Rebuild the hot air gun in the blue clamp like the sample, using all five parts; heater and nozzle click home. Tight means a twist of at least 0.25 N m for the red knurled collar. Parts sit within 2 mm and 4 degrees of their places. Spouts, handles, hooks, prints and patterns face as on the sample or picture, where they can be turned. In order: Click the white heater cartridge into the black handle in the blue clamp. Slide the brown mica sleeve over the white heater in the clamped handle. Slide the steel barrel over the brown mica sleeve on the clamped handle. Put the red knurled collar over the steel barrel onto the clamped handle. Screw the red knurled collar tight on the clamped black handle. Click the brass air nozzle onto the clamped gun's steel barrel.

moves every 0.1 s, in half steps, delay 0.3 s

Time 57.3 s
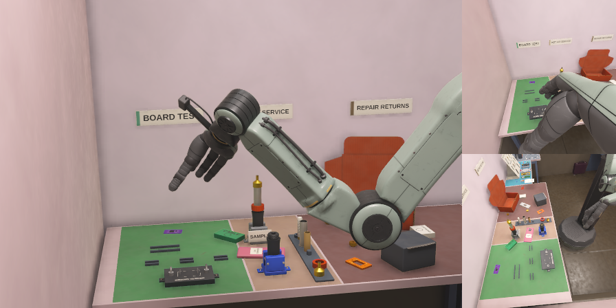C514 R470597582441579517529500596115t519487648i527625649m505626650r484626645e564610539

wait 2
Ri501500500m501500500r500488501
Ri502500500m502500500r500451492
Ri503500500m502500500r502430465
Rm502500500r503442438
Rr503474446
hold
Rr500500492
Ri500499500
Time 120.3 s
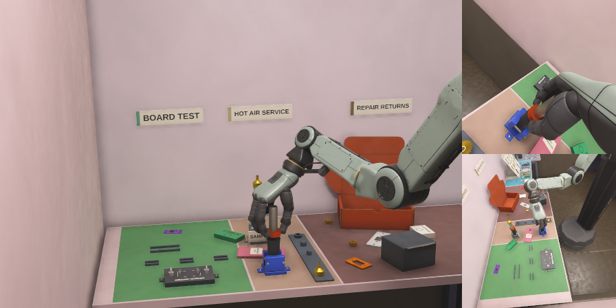C514 R523656648500600500402500482031t519529649i531580649m509580650r487549573e595613584

R500500500501566501500
R500500500500566500500
R499500499501564499500t503520495r500502499
R499500499501564499500
R500500500500564500500
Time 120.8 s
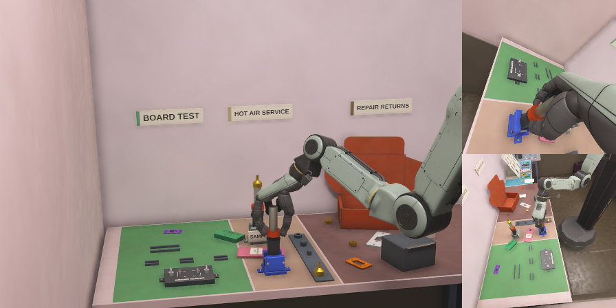C514 R523656649499600500413499549031t518529649i531580650m508580650r487550568e600620569

R499500501499564499500
R497500500499564499500
R499500499501564499500
R499500499501566499500
R497500500499570499500
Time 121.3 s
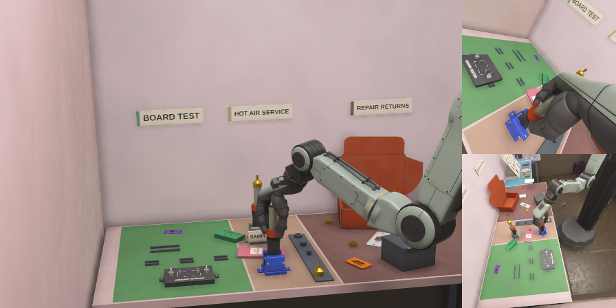C514 R523656649499600500458500591031t518529649i531579650m509580650r487552568e597621563

R499500501499572499500
R499500501499576499500t505521495
R497500500499578499500
R497500500497578497500
R497500500497574497500t503516496i498493498m499492497
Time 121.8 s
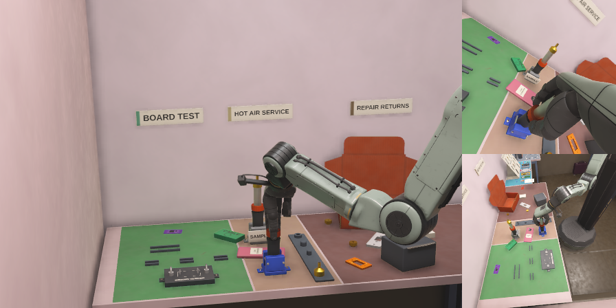C514 R523656649499600500523500597031t518529649i531579650m509580650r487552568e585616566

R497500500499558499500t501505499i499498499m500497499
R499500499499538499500t500499500i501500500m501500500
R500500500499520499500i501501500m501500500
R499500499497504500500m500501500
R499500499497486500500t501500500i500501500
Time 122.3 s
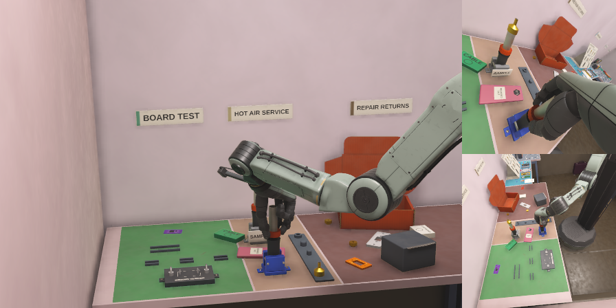C514 R523656649499600501577500564033t518529649i531580650m508581650r487552568e571606575

R500500500499470499500t501497500i500503500m500502500
R500500500499450499500t501495500i499506500m500506500r500498503
R499502499500432500500t501496500m500507499r500497507
R501502499500424500500t501499500m499504499r500497508
R501500499500422500500r500499507
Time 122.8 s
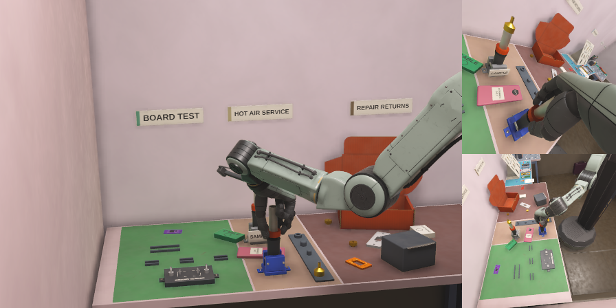C514 R522656649500600500569500573038t518526649i532583650m509584650r487552568e575609572

R501500499501424501500t500501500m500499500r500499505
R500502500501426501500
R501502501499428501500r500500502
R501500501499432501500
R501502499500436503500
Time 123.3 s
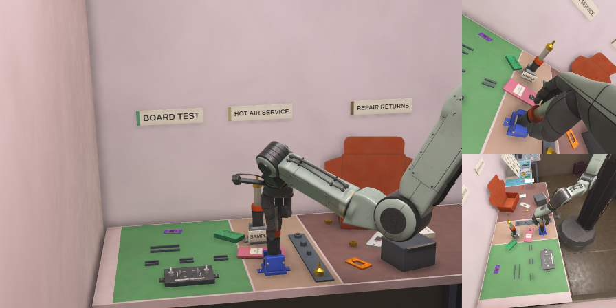C514 R522656648500600500503500600045t519524649i531587650m508588649r487548578e591619564

R500502500500436503500
R500500500500438500500
R500500500500438500500
R500502500499436501500
R501502501499436501500
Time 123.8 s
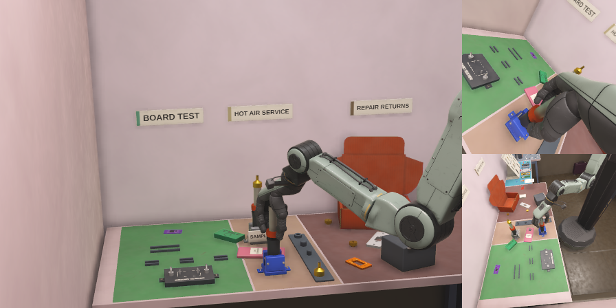C514 R522656648500600500442500582044t519524649i531587650m508588649r487549580e599621565

R501500501497436500500
R501500501497434500500
R500500500499430501500
R501500499500428500500
R500500500499426499500
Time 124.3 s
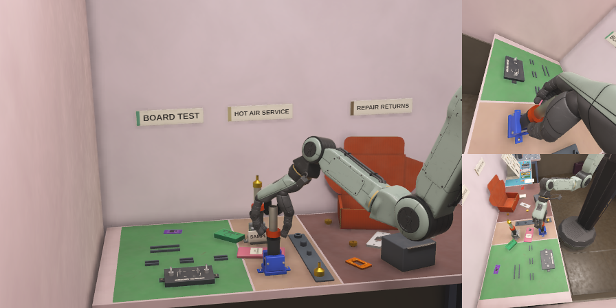C514 R522656648500600500406500533044t519524649i531587650m508588649r487549580e598618574

R501500501499420499500
R501498501499418499500
R500498500497422500500
R500498500499430499500t500502500i500499500m500499500
R501498499499446499500t500505500i500495500m500496500
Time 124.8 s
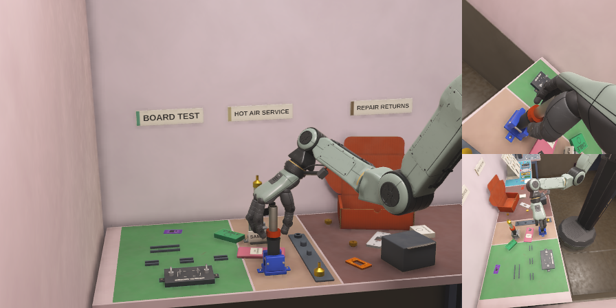C514 R523656649500600501408500461044t519524649i531587650m508588649r487549580e591606592

R500498497499462499500t500505500
R501500499500480500500t500504500i500495500m500496500
Rt500499500i500495500m500496501
Rm500496501
Ri500501500m500495500
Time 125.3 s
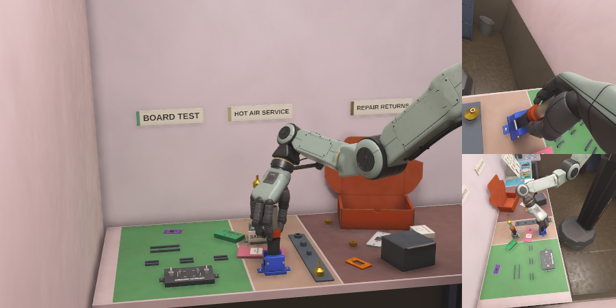C514 R523656648499600500440500420037t520527649i531583650m508584649r487549580e582592603

R499500501500504500500t500507499i500498499m500499499
R500500503500516500500t501515497i499494499m500496498r500500497
R501500501500530500500t501517497i499493499m499495498r500500496
R500500500500548500500i499493498
R499500499500564500500i499492498m500493498r500500497
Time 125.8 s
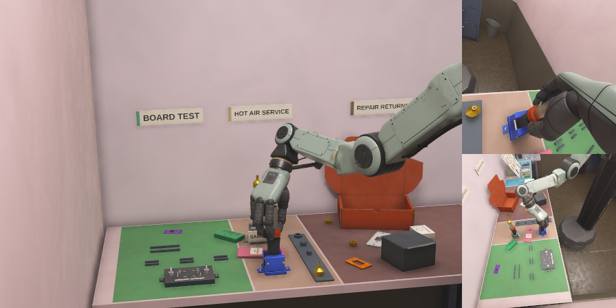C514 R522656648499600500438500421034t520527649i531581650m508581650r487549580e583594602

R499500499500574500500t501515497i499491498r500500497
R499500499500580500500t502518496i498490498m500492497r500500497
R500500500500580500500t502520495m499491497r500501497
R500500500500576500500t503521495i498490497r500501497
R499500499500574500500r500501497
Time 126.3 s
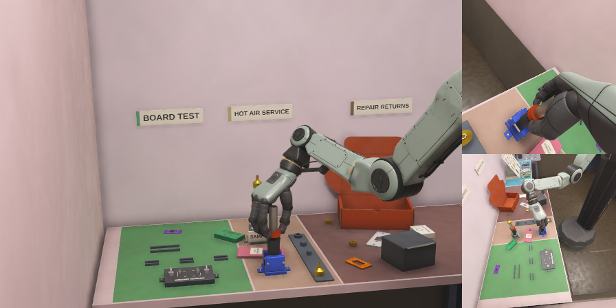C514 R523656648500600500406500467032t519529649i531580650m508581650r487549574e593610588

R499500499501570501500i499489497r500501497
R500500500503568500500
R500500500501566499500
R497500500500564500500r500501499
R497500500500564500500
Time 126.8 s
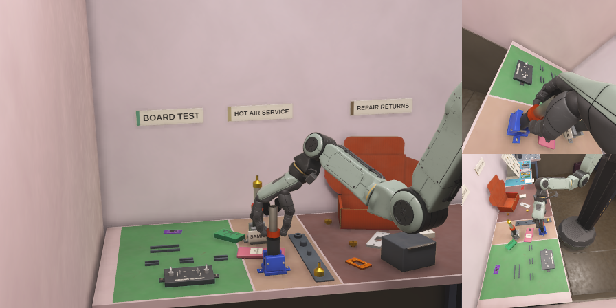C514 R523656648499600500407499537031t519529649i531580650m507580650r487550569e599620571

R500500500501564499500
R499500499501564499500
R497500500499564499500
R499500501499564499500
R500500500500566497500
